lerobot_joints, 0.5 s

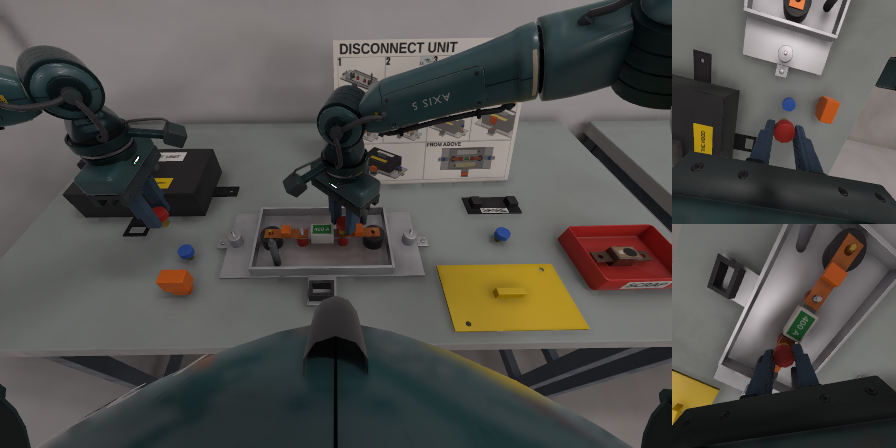R joints 107 11 -119 92 -72 65 118, 445 -14 60, -1 -1 -100, 71 71 -1, 26. L joints 111 63 -113 112 -83 83 138, 419 296 114, 0 0 -100, -100 -3 0, 26. Torso joints 401. Base. Head 0 50. Camera 106 0 458, 64 0 -77, 0 -100 0
{"right_j1.pos": 106.9, "right_j2.pos": 10.6, "right_j3.pos": -119.1, "right_j4.pos": 91.7, "right_j5.pos": -72.1, "right_j6.pos": 65.3, "right_j7.pos": 117.6, "right_grip.pos": 24, "left_j1.pos": 110.6, "left_j2.pos": 63.2, "left_j3.pos": -112.7, "left_j4.pos": 111.8, "left_j5.pos": -82.9, "left_j6.pos": 82.7, "left_j7.pos": 137.9, "left_grip.pos": 24, "t1.pos": 401.0, "forward.pos": 0.0, "left.pos": 0.0, "turn_left.pos": 0.0, "pan.pos": -0.1, "tilt.pos": 50.0}

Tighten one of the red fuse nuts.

{"right_j1.pos": 107.0, "right_j2.pos": 10.3, "right_j3.pos": -119.2, "right_j4.pos": 91.6, "right_j5.pos": -72.0, "right_j6.pos": 65.6, "right_j7.pos": 118.4, "right_grip.pos": 38, "left_j1.pos": 110.6, "left_j2.pos": 63.3, "left_j3.pos": -112.7, "left_j4.pos": 111.8, "left_j5.pos": -82.9, "left_j6.pos": 82.8, "left_j7.pos": 137.9, "left_grip.pos": 15, "t1.pos": 401.1, "forward.pos": 0.1, "left.pos": 0.0, "turn_left.pos": 0.0, "pan.pos": 0.0, "tilt.pos": 50.0}
